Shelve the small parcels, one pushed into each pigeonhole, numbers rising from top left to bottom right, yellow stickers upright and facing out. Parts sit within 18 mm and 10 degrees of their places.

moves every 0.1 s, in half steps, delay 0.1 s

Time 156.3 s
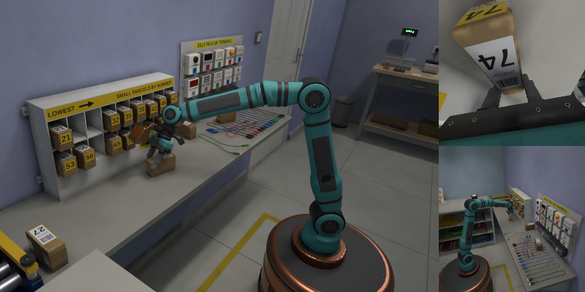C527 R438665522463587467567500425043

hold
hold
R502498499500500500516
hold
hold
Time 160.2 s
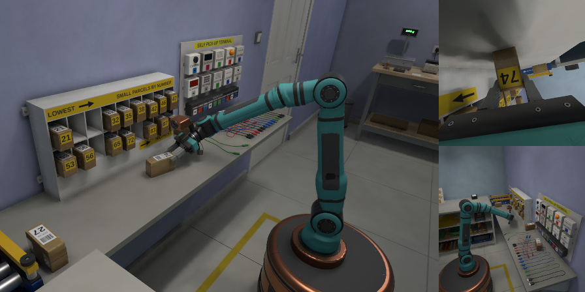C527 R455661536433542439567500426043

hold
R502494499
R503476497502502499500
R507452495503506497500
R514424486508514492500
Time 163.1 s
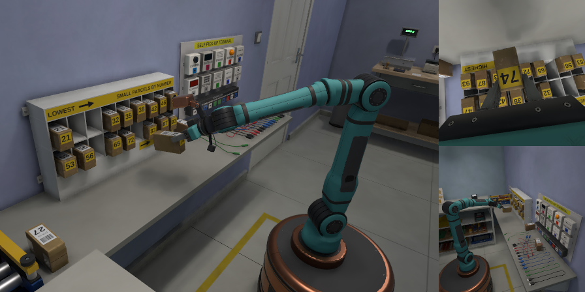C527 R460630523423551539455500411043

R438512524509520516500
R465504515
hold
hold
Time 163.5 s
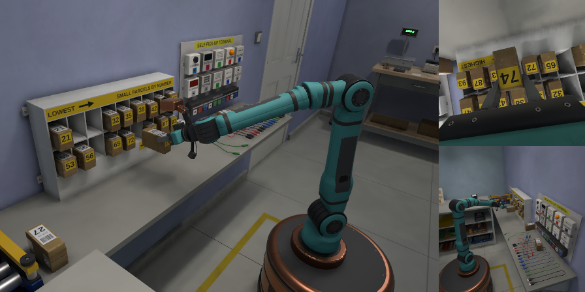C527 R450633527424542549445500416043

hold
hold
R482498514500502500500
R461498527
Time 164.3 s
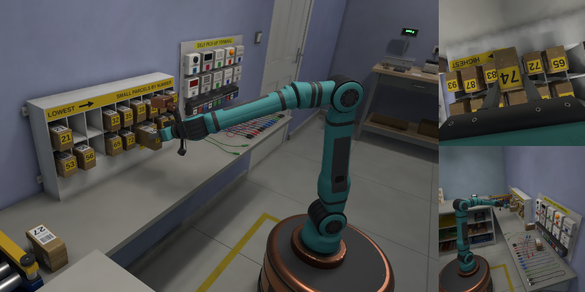C527 R437633535425543550445500417043

R435496547
R442496542
R453498533
R463502526
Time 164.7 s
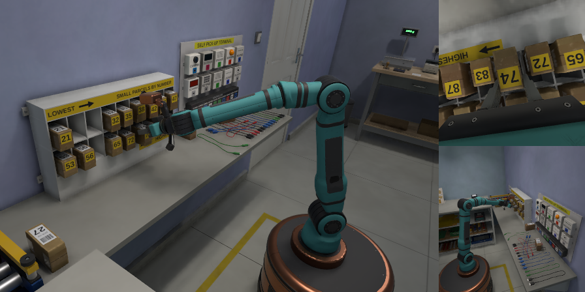C527 R426633542425543550445500417043

R475504519
R486508512
R494504507
hold
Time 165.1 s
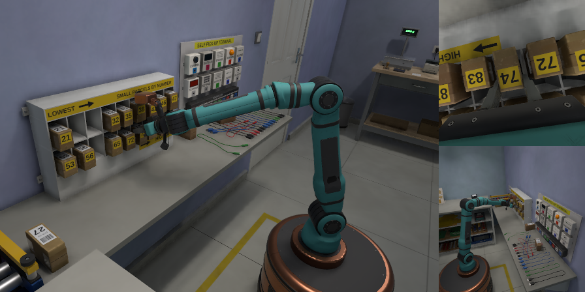C527 R422635545424542550445500417043

R501498502
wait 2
R501498502500500500510
R501498502500500500508
hold
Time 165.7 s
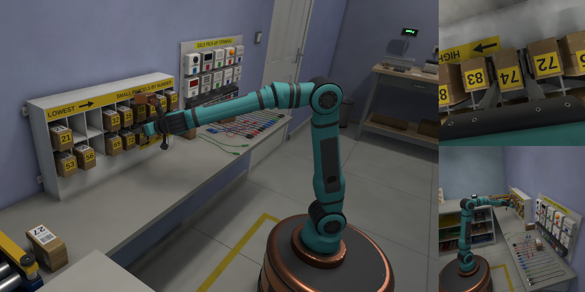C527 R422635545424542550445500417051

hold
R509496496
R523498488
R542498476
R563496463
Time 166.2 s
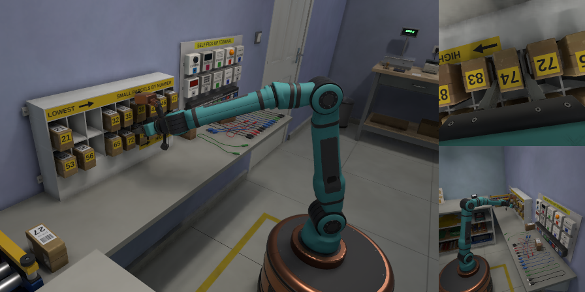C527 R424635544424542550445500417051

R576498464497502499500
R586502482496508495500
R592506514494516492500
R602508547490526487500
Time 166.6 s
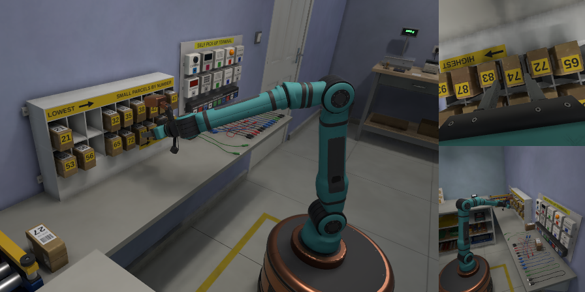C527 R437635539426544551443500418051

R605512575487534484509
R605512595484538483500
R598514606482540484500
R593512613482540484500
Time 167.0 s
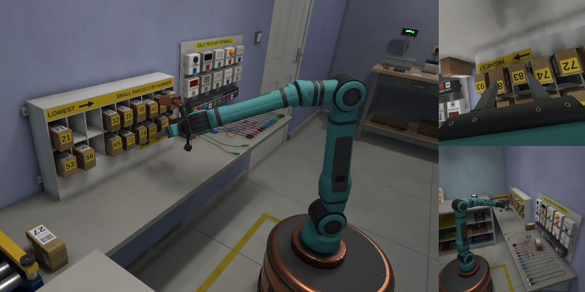C527 R455638552441554561428500431060

R588512617480540484500
R582510620480540484500
R579508621479542487500
R572506622478542488500
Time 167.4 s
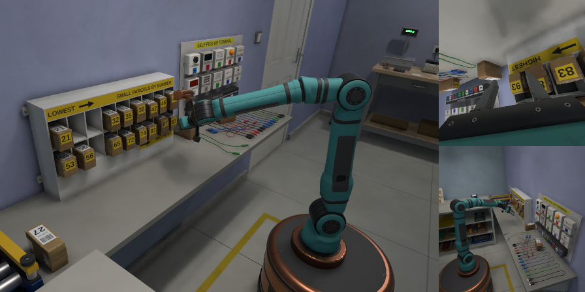C527 R470640572462566565414500450060

R570506622478542490500
R569506623479540491500
R567506624478540494500
R562504624478540494500
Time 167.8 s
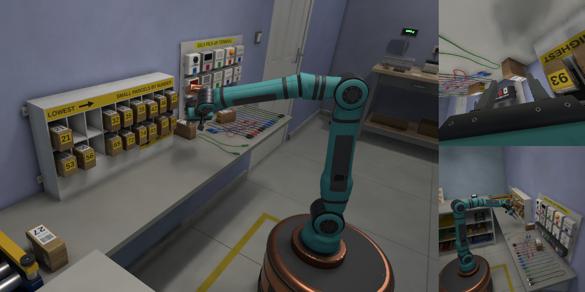C527 R482642593482576562404499472060

R560502624476540495500
R559502625477540497500
R560504624478540498500
R560504622478540500500
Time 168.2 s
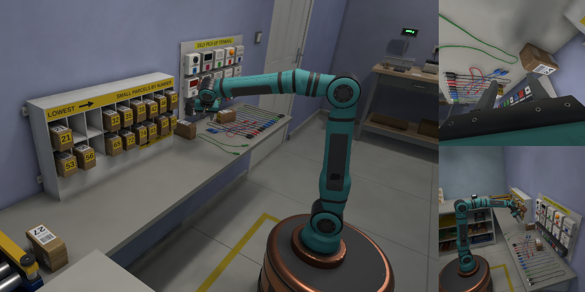C527 R492643614497585552400499496060

R557504621478540500500
R557506621477540503500
R556506620477540503500
R558508619478540505500
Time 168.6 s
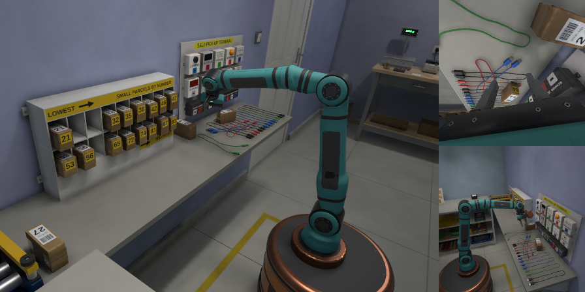C527 R502644636508592539402500520060

R557508617479538507500
R557510617480538508500
R557512615480538510500
R558516612480538510500
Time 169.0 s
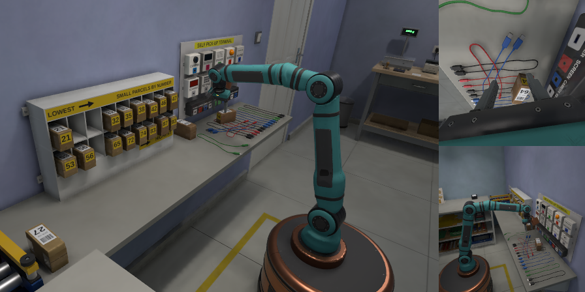C527 R512646657511597523410500543060

R558520612481538512500
R559524612481538512500
R558524608484538513500
R556524602486536512500
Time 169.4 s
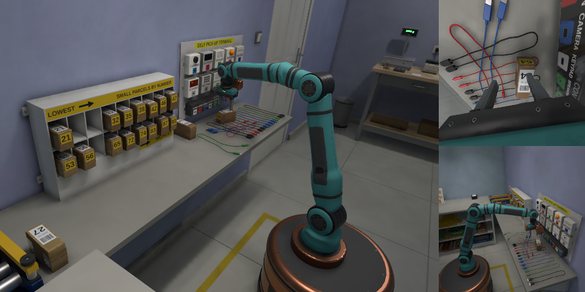C527 R522651677507599509422500563060

R548520588488532512500
R541516572491524510500
R528510547494516507500
R514502524
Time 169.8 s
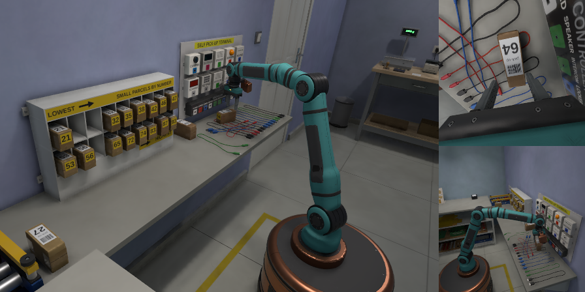C527 R530655693501600500435500576060

hold
hold
hold
hold
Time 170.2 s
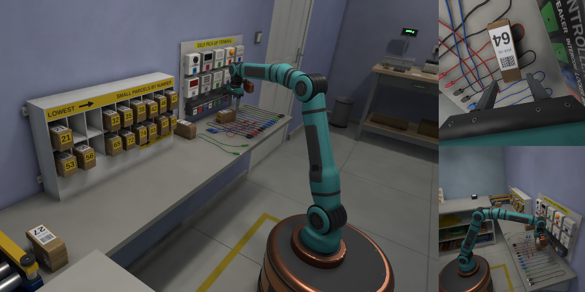C527 R531655695500600500437500577060

hold
hold
R500496496
hold
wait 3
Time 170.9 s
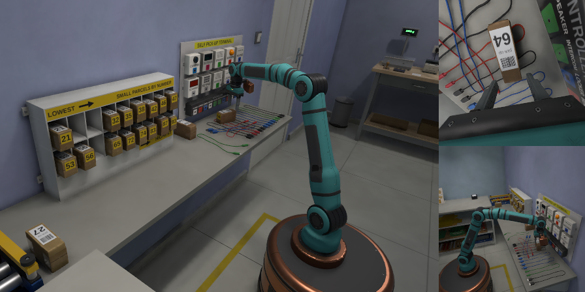C527 R531655694500600500437500577060

R501512497500500500496
R501528497
R501542497500500500496
R501546497
R501538497501500502496
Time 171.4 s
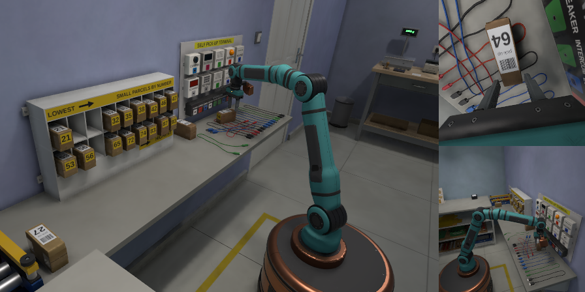C527 R531661694500600500437500577052

R503532497
R502516499
hold
hold
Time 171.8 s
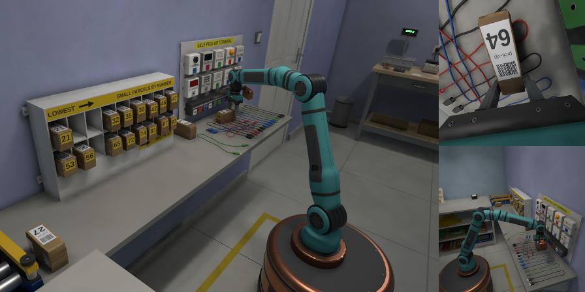C527 R531666694500600500437500577048

R501496497500500500496
hold
R501498497500500500496
hold
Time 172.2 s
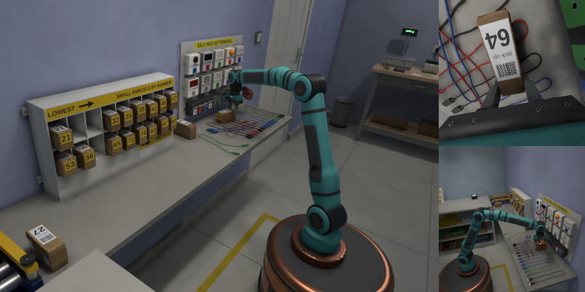C527 R531666694500600500437500577043

R501494497500500500496
R499476492
R495456483500496500500
R484438461500492500500
R473436440500488500500
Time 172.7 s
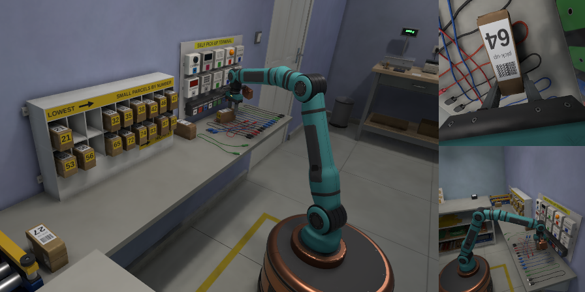C527 R530662693500600500436500577043

R464444420500484500500
R458456409500480500500
R455466402500478500500
R452474401500478500500
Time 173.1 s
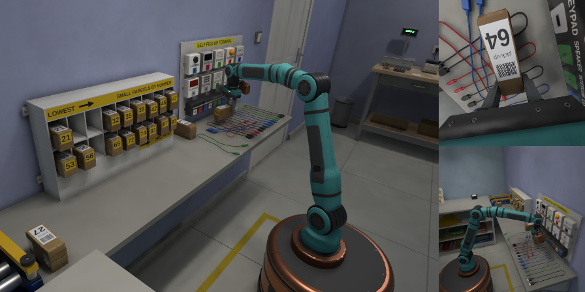C527 R524653679500600500428500570043

R453480398499478503500
R454484400499478503500
R451488399498476501500
R451490399500476500500
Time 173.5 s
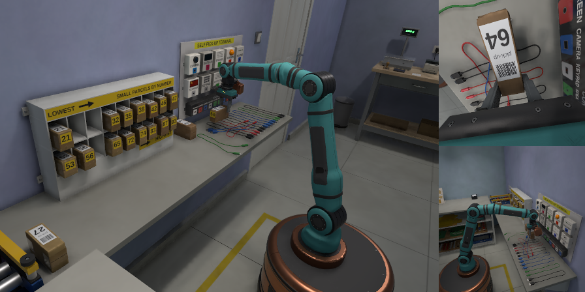C527 R515650662500600500419500559043

R451492399500476500500
R451494399501476502500
R451496399498476501500
R450496400498476501500
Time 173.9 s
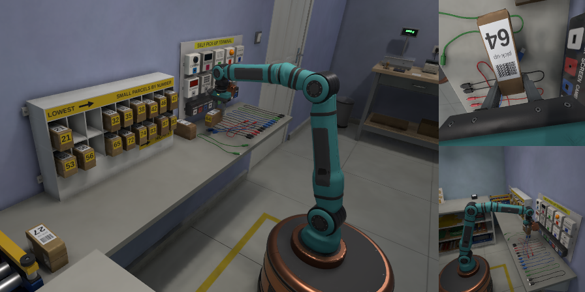C527 R506650645500600501411500546043

R451498399498476501500
R451500399498476501500
R451502399499476503500
R451502399500476500500
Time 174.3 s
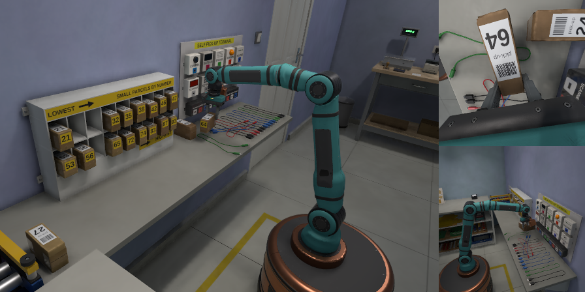C527 R497650627500600500406500533043

R451506399500476500500
R453508398500476500500
R454514400498478501500
R457522401498480501500
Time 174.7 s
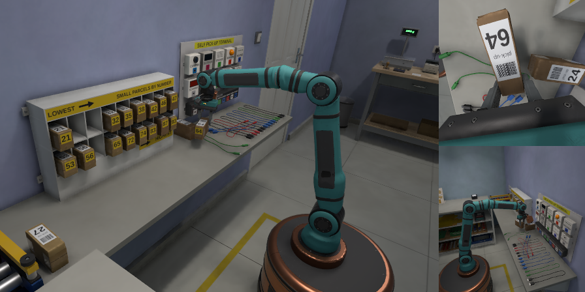C527 R489652610501600501402500518043

R463536407498482501500
R469546415498486501500
R479550435499490503500
R485548454
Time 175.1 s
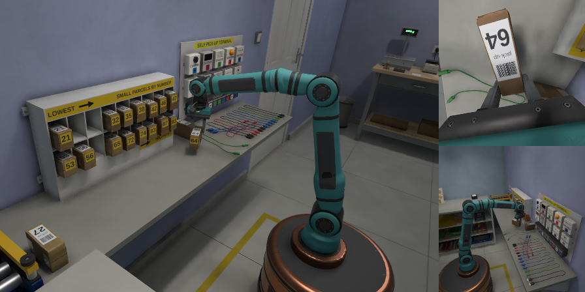C527 R482659594500600500400500508043

R493538477
R498526490500498500500
R501514497
hold
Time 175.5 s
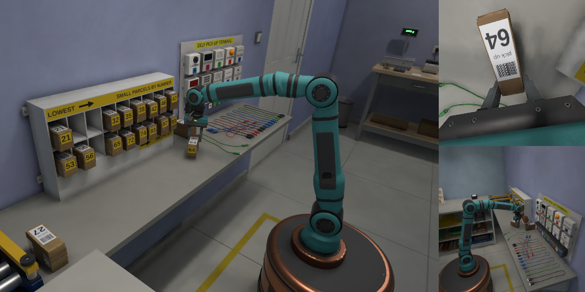C527 R480666590500600500400500506043

hold
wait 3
R503498501
hold
hold
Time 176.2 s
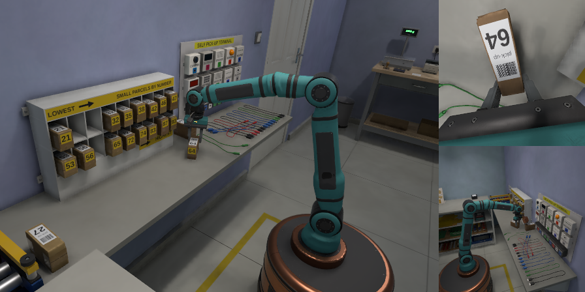C527 R481666590500600500400500506043

hold
R502498499500500500517
hold
hold
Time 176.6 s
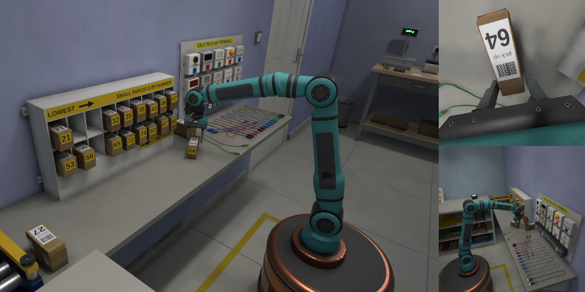C527 R481666590500600500400500506060

hold
R500494500
R500480500
R502462499
R501434497503500501500
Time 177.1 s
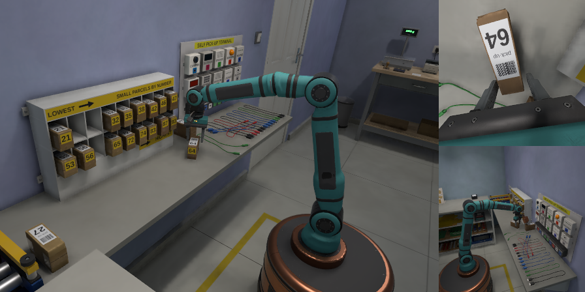C527 R480664590500600500400500506060

R500412496506500500500
R498402494519500499500
R497406493532500498500
R496422491542500498500
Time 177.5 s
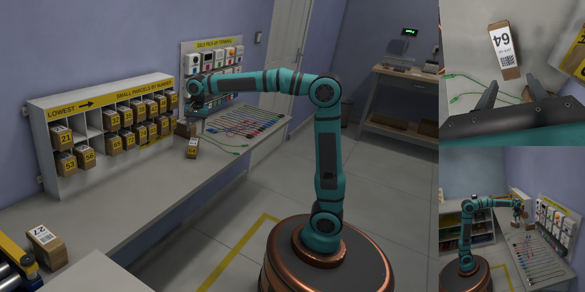C527 R480648589501600509400500506060

R496442491547500498500
R495462493547500498500
R496476495547500498500
R498484494547500498500
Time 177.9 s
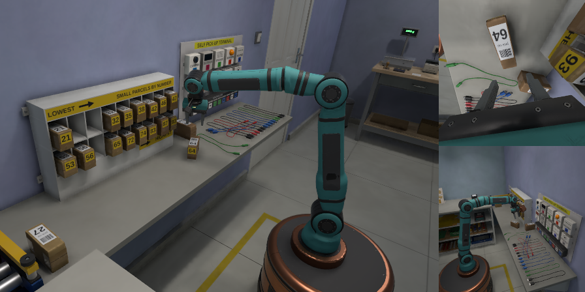C527 R479640588502593537400500506060

R501492491549500497500
R502502480549500497500
R501512467546500496500
R502526452546500496500
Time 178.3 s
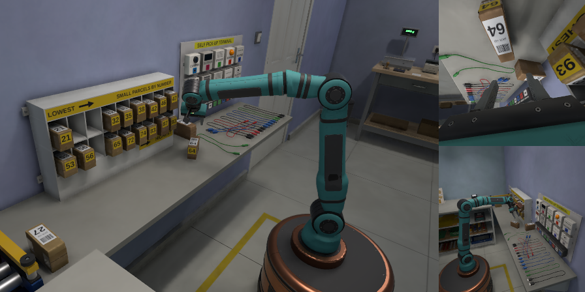C527 R479640585503578562400500506060

R502536438546500496500
R502546428545500499500
R503548423542500498500
R502544432534500499500
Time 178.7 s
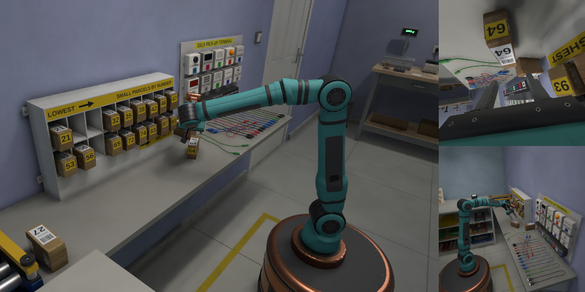C527 R479648574505558581400500506060

R503534445525500498500
R504520468514500498500
hold
hold
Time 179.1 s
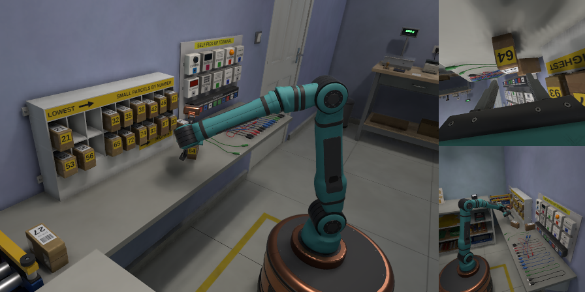C527 R479653566505548588400500506060

hold
hold
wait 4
R503516503500500500496
R504534505
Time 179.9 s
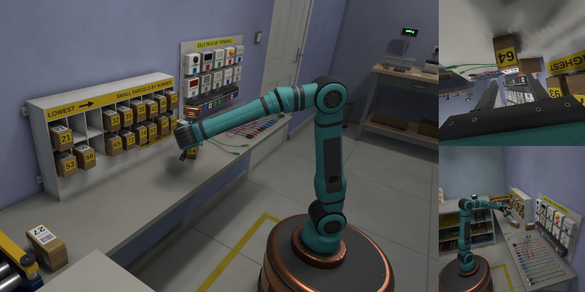C527 R479653566505548587400500506057

R503552507500500500496
R502554510
R503550512498500501496
R502538510
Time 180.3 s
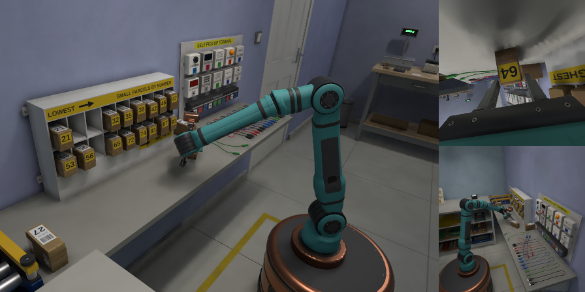C527 R479663568505548587400500506049

R503522507
hold
hold
R503498501500500500496
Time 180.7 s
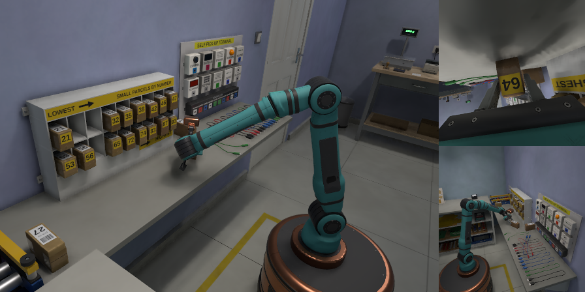C527 R479666569505549587400500506049

hold
R503498501500500500496
hold
R502494499500500500496
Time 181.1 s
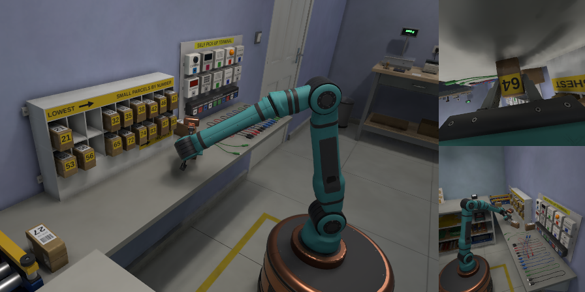C527 R479666569505549587400500506043

R500476496500498500500
R497454488501494502500
R492434464501486502500
R485424439501476502500
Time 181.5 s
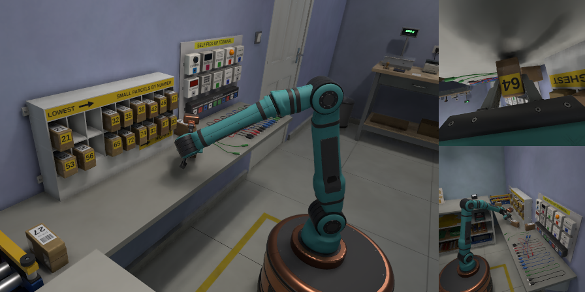C527 R479660566502549587400500503043

R478428410500464500500
R473436392500458500500
R470450380500456500500
R467462373500456500500
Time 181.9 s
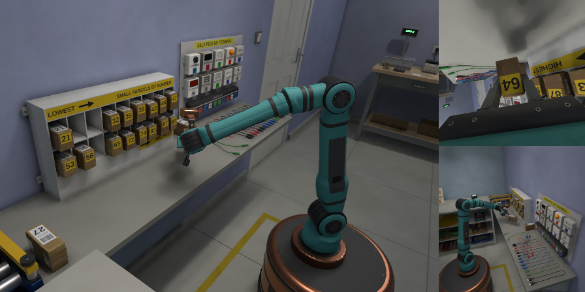C527 R474649549483549586402500480043

R466472371501454502500
R467478369501454502500
R465482369498454501500
R459482370498456501500
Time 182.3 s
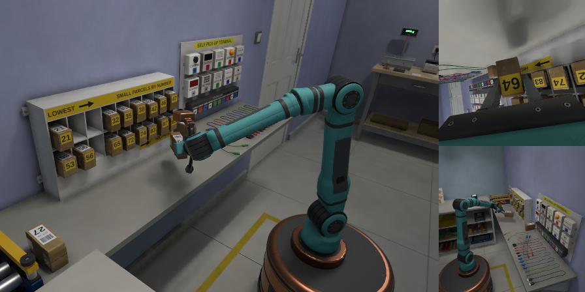C527 R468645526460548578411500454043

R445482373498458501500
R431482381500460500500
R416482392500462500500
R404482404498464501500
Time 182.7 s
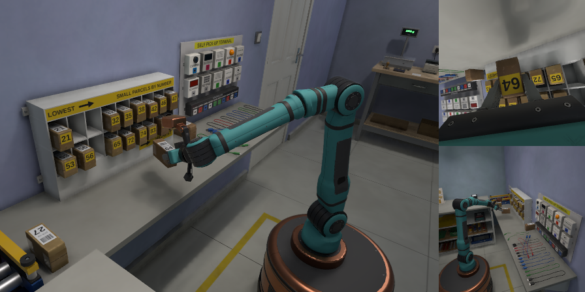C527 R457642504443549566425501434043

R394482416499468503500
R388482428499472503500
R388482438501476502500
R394484449501480502500
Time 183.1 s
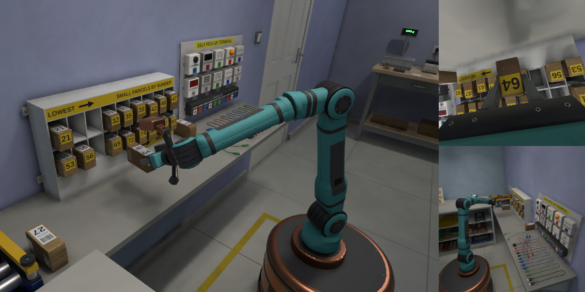C527 R437639490432549555438501422043

R410484461499482503500
R430488473499486503500
R460490486
hold
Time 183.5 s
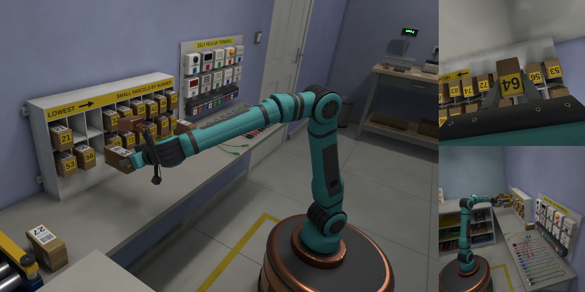C527 R424637484427548548445500417043

hold
hold
hold
R482498514
